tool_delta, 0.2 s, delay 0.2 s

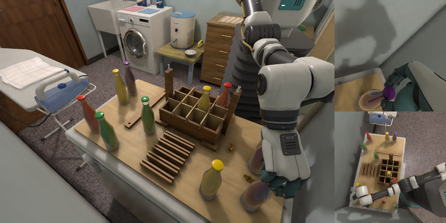R 238 384 164, 0 100 0, 8 0 -100, 23, tips 15 27 125, 24 65 125, 7 66 125, -10 40 66, -22 40 59. Base. Camera 1425, -2 70 71, 100 3 0

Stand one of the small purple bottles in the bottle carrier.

R500500500500500500482t501512497i500494499m500494498r500500498l501500498 B500500500
